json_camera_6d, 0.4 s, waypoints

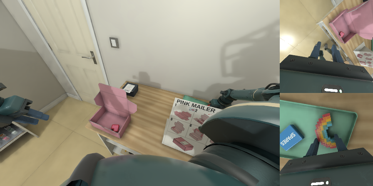R 566 138 732, 2 62 79, 98 14 -13, 51. L -397 105 369, 21 52 83, 93 -37 0, 36. Base. Head -25 42. Camera 1421, 0 -74 -67
{"right": {"position": [0.566, 0.138, 0.732], "rotation": [0.190, -0.774, 0.604, 0.982, 0.136, -0.134], "gripper": 0.051}, "left": {"position": [-0.397, 0.105, 0.369], "rotation": [-0.304, -0.769, 0.562, 0.930, -0.368, 0.000], "gripper": 0.036}, "base": [0.000, 0.000, 0.000], "head": [-0.437, 0.732]}

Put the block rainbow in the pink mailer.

{"right": {"position": [0.457, 0.052, 0.674], "rotation": [0.175, -0.777, 0.604, 0.985, 0.129, -0.119], "gripper": 0.046}, "left": {"position": [-0.397, 0.105, 0.368], "rotation": [-0.304, -0.769, 0.562, 0.930, -0.368, -0.001], "gripper": 0.036}, "base": [0.000, 0.000, 0.000], "head": [-0.436, 0.732]}
